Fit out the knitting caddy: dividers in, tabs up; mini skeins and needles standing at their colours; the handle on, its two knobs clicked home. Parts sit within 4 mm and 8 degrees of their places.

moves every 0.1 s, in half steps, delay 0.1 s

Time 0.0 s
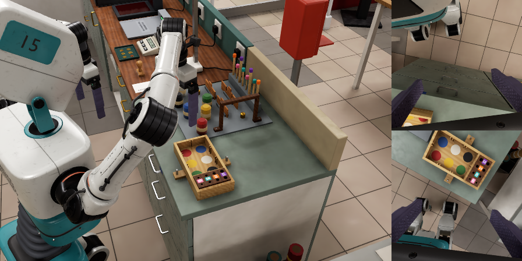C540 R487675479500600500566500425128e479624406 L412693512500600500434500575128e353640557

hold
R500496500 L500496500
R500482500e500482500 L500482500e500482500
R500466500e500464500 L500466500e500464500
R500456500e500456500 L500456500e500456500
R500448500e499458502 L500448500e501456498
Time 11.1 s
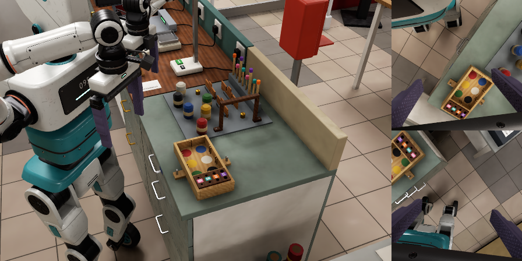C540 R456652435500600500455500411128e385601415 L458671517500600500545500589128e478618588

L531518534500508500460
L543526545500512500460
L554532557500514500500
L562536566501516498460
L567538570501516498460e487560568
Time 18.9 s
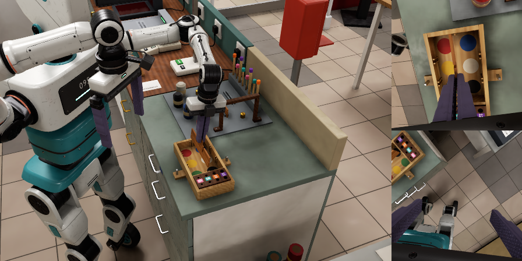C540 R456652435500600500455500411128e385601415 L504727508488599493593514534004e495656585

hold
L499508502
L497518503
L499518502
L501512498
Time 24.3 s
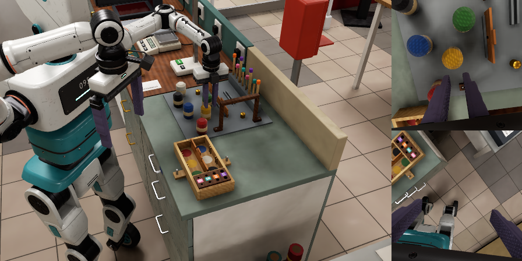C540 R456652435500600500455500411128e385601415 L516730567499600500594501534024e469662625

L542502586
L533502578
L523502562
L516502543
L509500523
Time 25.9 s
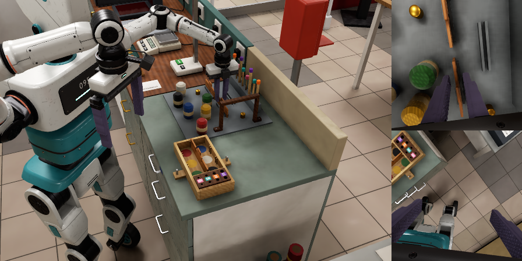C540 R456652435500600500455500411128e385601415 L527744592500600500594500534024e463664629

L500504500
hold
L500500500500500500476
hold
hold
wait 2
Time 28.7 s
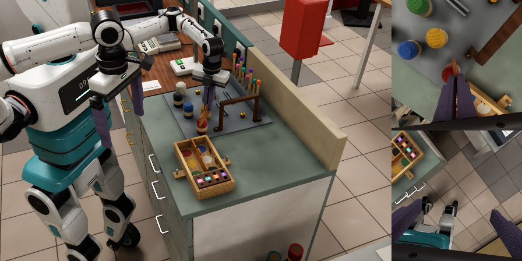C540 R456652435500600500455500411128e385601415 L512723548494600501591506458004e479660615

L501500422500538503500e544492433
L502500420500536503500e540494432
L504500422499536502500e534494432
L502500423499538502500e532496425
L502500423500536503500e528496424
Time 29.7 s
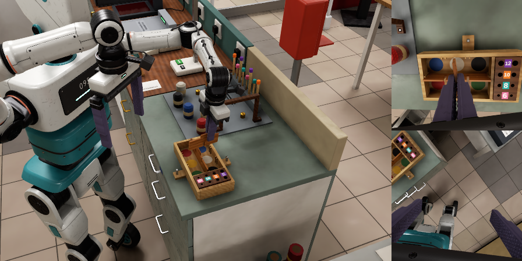C540 R456652435500600500455500411128e385602415 L512724505492599508542510410004e497657574

L498540477500512500500
L498532493
L498518499
hold
hold
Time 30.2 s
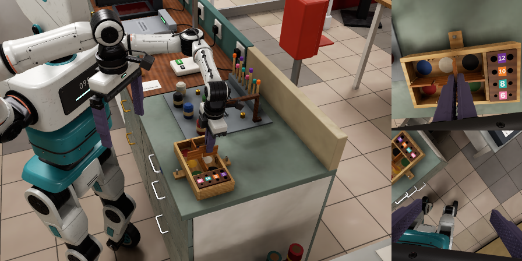C540 R456652435500600500455500411128e385602415 L512732500492599509535511407004e498661567

L500504500
L500510500
L500512500
L498510499
L497510500
L497510503
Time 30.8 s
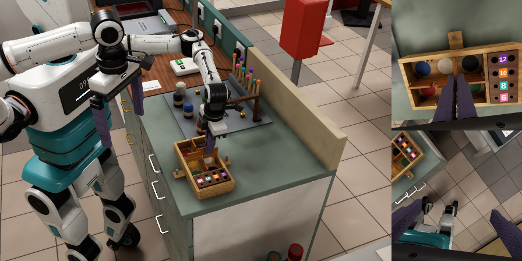C540 R456652435500600500455500411128e385602415 L512734500492599509535511407004e498662567

L499508502
L500506500
L503504500
L506502502
L503502503501500496500
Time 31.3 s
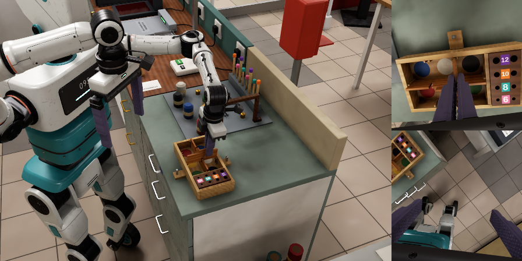C540 R456652435500600500455500411128e385602415 L511736501492599509535511407004e498663567

L500502500502500491500
L500502497
L501502496
L501502493
L501502493
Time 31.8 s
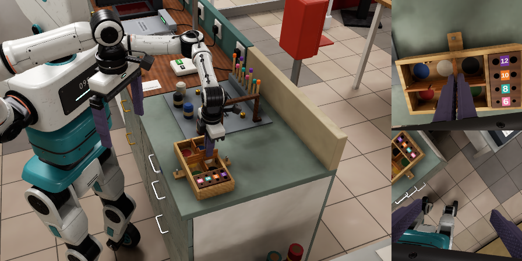C540 R456652435500600500455500411128e385602415 L512737500496599510535511407004e498663567

L500504497493500496500
L499506502484500494500
L497506503483500496500e496498544
L497504503488500498500
L497502503496500499500
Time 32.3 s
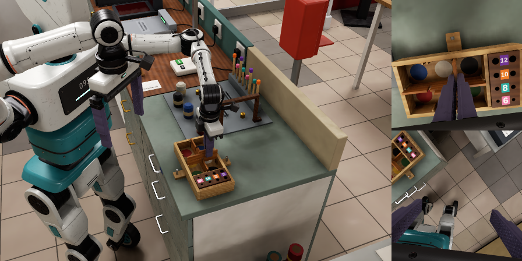C540 R456652435500600500455500411128e385602415 L511738501499600502535502406004e498663573

hold
L500500500
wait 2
L499502502
L499506502
L499508502
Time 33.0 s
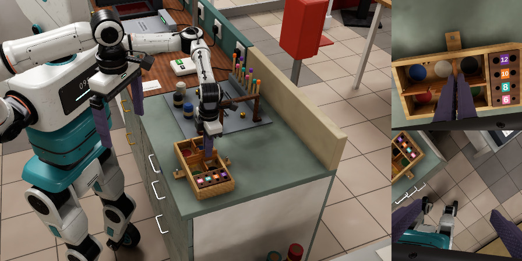C540 R456652435500600500455500411128e385602415 L511738501499600500535500406004e497663574

L499508502
L500506500
hold
hold
hold
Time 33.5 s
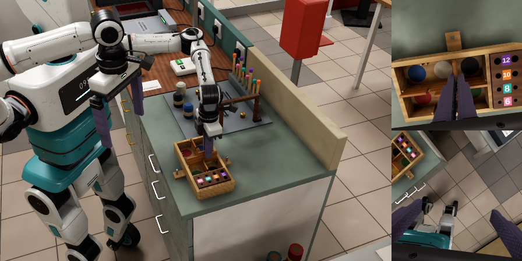C540 R456652435500600500455500411128e385602415 L511740501499600500535500406004e497664574

L500510500
L500520500
L500522500
L500518500
L500510500
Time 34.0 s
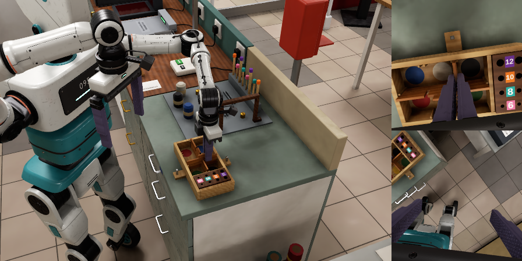C540 R456652435500600500455500411128e385602415 L511744501499600500535500406004e497665574

hold
hold
L500500500500500500512
hold
hold
hold
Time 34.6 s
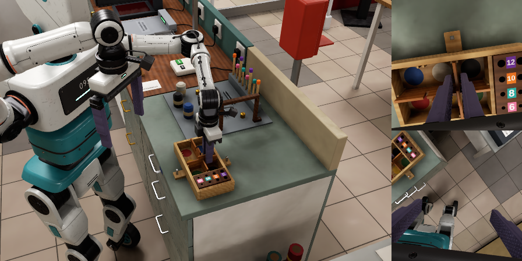C540 R456652435500600500455500411128e385602415 L511744501499600500535500406016e497666574

L500498500
L500488500
L500474500
L502454501
L502438504500498500508
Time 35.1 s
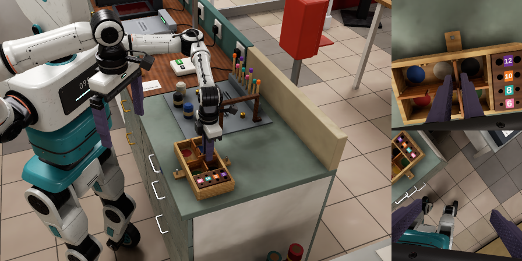C540 R456652435500600500455500411128e385602415 L511740501499600500535500406016e497665574

L499442520500492500500
L501456543500486500500
L501476567499476502500e485484564
L501494585500470500500
L499502594500466500500
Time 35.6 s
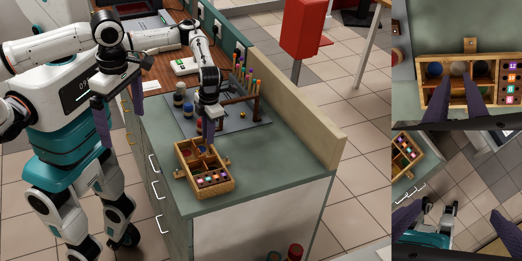C540 R456652435500600500455500411128e385602415 L511729513500600499548500412024e495659584

L498502598502464501500
L498502598502464501500
L498502598502466501500
L498502598502466501500
L498502598502464501500
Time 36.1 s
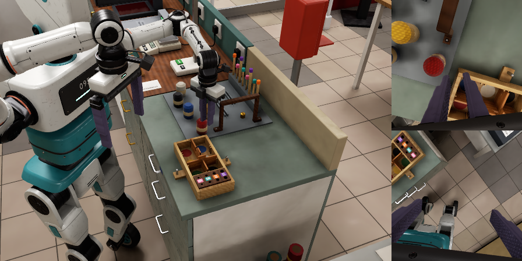C540 R456652435500600500455500411128e385602415 L511729540500600499574500433024e485661608

L495502598502464501500
L495502598500466500500
L498502598500466500500
L498502598502464501500
L498502598503464500500
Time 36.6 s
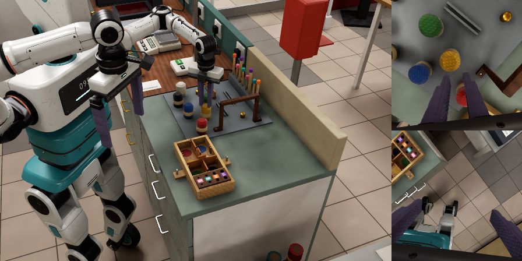C540 R456652435500600500455500411128e385602415 L510730567500600499593500462024e467664627

L499502599503466500500
L501502598502466501500
L501502598502464501500
L503502598500464500500
Re500498500 L506502597501464498500e454510516
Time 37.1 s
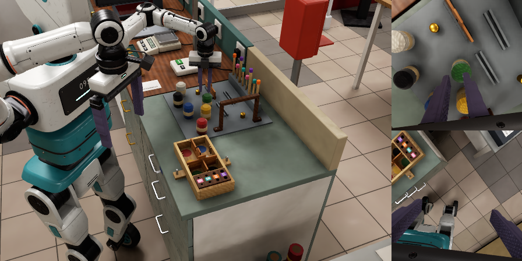C540 R456652435500600500455500411128e385602415 L510730595499600499600501496024e450665637

L508502599503466500500
L512502594502466501500
L515502584500470500500
L517502567501476498500
L516502546503482500500
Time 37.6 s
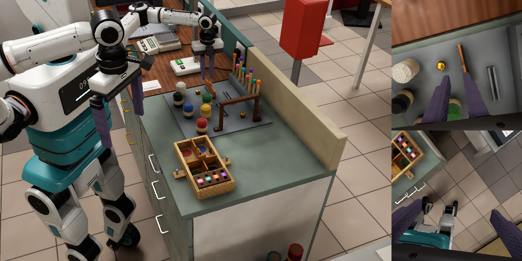C540 R456652435500600500455500411128e385602415 L513731620500600499596501527024e441666639

L515502529503488500500
L510502513
hold
hold
hold
L498524499
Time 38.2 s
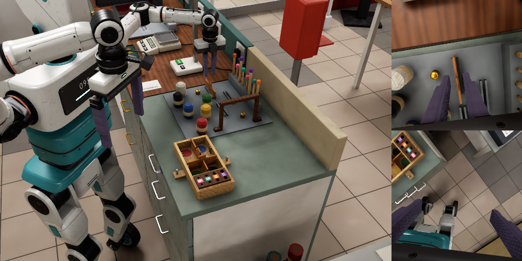C540 R456652435500600500455500411128e385602415 L515731625500600500594500534024e442665639

L498548499500498500500
L497556500
L498552499e500506497
L498538499
L500522500
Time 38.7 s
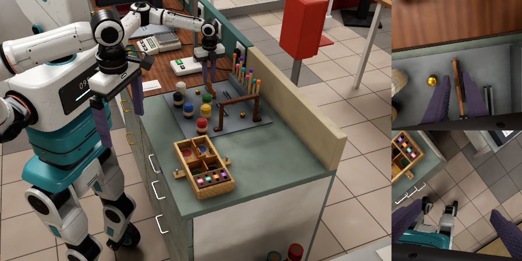C540 R456652435500600500455500411128e385601415 L515742625499600500594500535024e442666639

hold
L500502500
L500500500500500500476
hold
hold
hold
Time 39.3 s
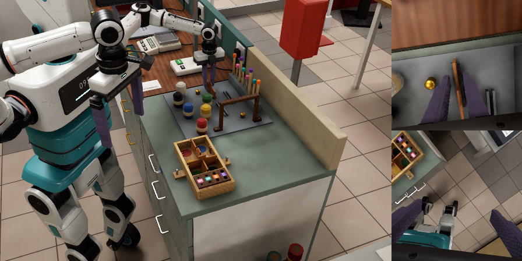C540 R456652435500600500455500411128e385601415 L515745625500600500594500535023e442666639

hold
hold
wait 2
L500488500
L501472498
L500450494500502500500
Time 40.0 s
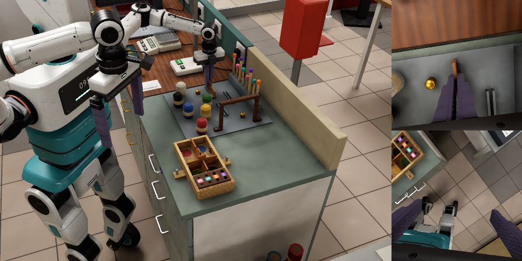C540 R456652435500600500455500411128e385601415 L515744625500600500594500535004e442666639

L499432486500506500500
L498424475499510502500
L497426463499514502500
L497448445499522502500
L494476430500528503500
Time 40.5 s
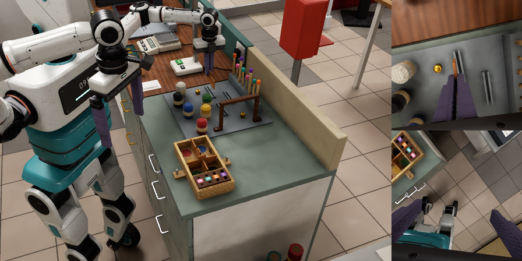C540 R456652435500600500455500411128e385601415 L515727620500600500596500528004e442665639

L494492421499532504500
L495498414497536503500
L493500410497536503500
L493500410497536503500
L493500410497536503500
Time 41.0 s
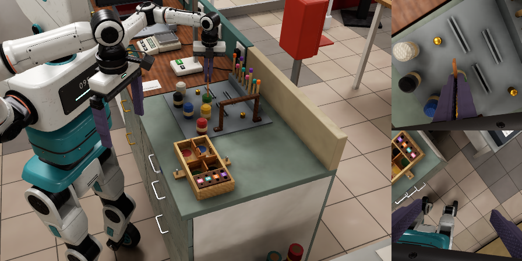C540 R456652435500600500455500411128e385601415 L513723598497600500600503497004e451664636

L493500413499536502500
L493500413499536502500
L494498411499536504500
Re500500500 L494498411500534503500e558488460
L493500413499534502500
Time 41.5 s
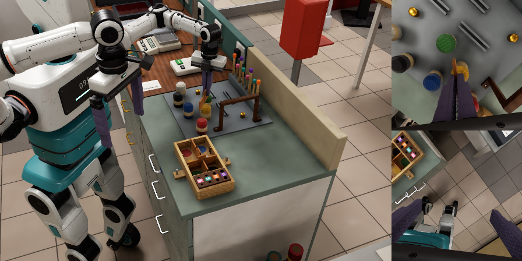C540 R456652435500600500455500411128e385601415 L511723573494600501592505462004e465663628

L493498413499536502500
L493500413500536503500
L494500411500536503500
L494502411500536503500
L493504413500536503500
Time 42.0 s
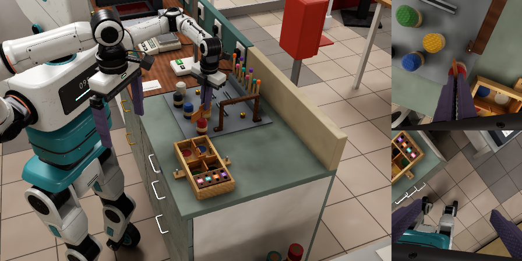C540 R456652435500600500455500411128e385601415 L509723548493600504574508433004e481660613

L493508413499534502500e543492429
L495512414499534502500e538490425
L495514417500536503500
L495520425500532500500
L495526438500524500500
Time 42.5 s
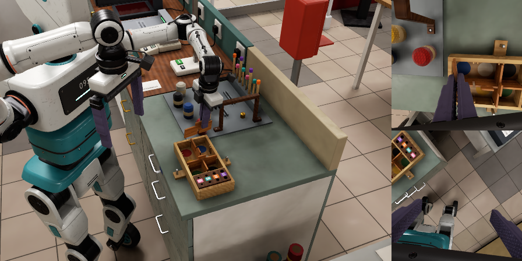C540 R456652435500600500455500411128e385602415 L507725524492599508546511412004e493659591

L497526461500514500500
L501524483500508500500
L501516496
hold
hold
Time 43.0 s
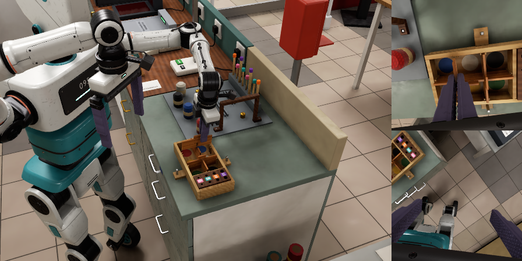C540 R456652435500600500455500411128e385602415 L507732514493599509534511407004e496661582

hold
L499504502
L497510503
L497512503
L500510500
L498510499
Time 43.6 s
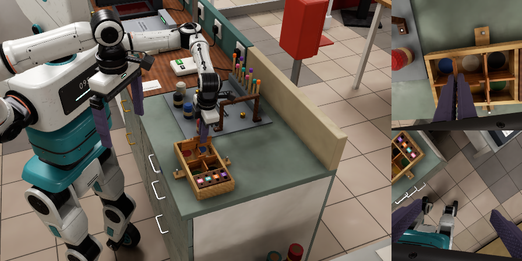C540 R456652435500600500455500411128e385602415 L506733515493599509534511407004e496662582

L498510499
L498508499
L500506500
L502504501
L506502502
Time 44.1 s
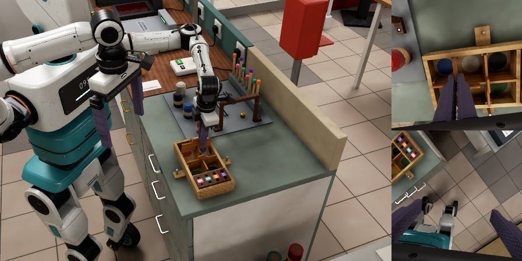C540 R456652435500600500455500411128e385602415 L506736515493599509534511407004e496663582

L504502501501500496500
L498502499502500491500
L500502497
L501502496
L501504493
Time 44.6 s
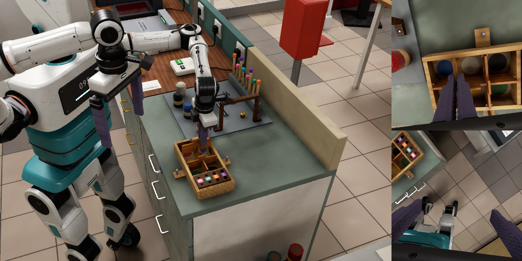C540 R456652435500600500455500411128e385602415 L506736515497599510535511407004e496663582

hold
L501506496493500496500
L498508499485498495500
L499508502485498495500
L497506503488500495500
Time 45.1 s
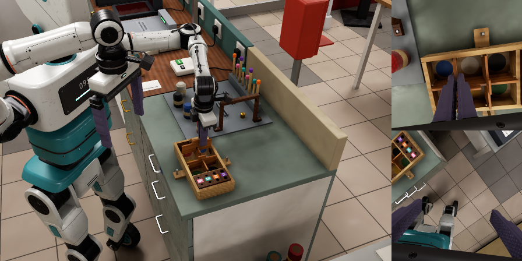C540 R456652435500600500455500411128e385602415 L506737515498600506535506406004e495664585

hold
hold
hold
L500502500
L501506498498500499500
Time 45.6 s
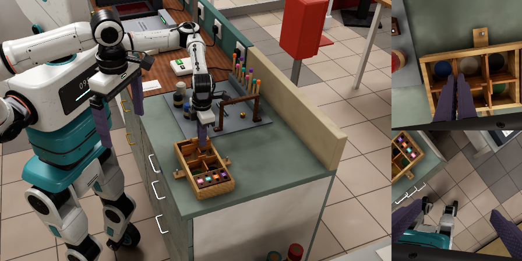C540 R456652435500600500455500411128e385602415 L506738515500600501535500406004e494665589

L501508498
L500508497
L500506497
hold
hold
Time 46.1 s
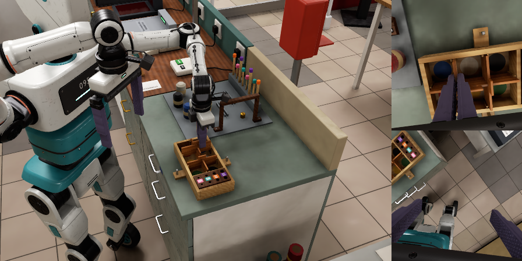C540 R456652435500600500455500411128e385602415 L506740515501600500535500406004e494665589

L500510500
L500520500
L500524500
L500520500
hold
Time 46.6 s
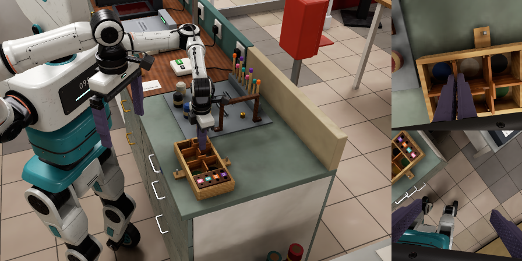C540 R456652435500600500455500411128e385602415 L506743515501600500535500406004e494667589

hold
hold
L500500500500500500512
hold
hold
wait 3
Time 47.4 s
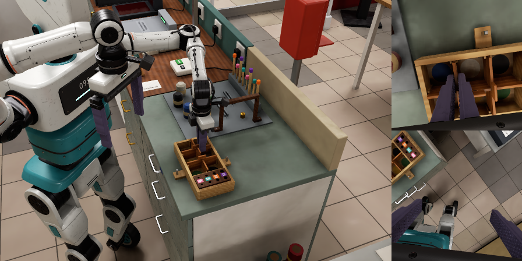C540 R456652435500600500455500411128e385602415 L506744515501600500535500406016e494667589

hold
hold
L500492500
L500478500e500482503
L500458503
L500438506
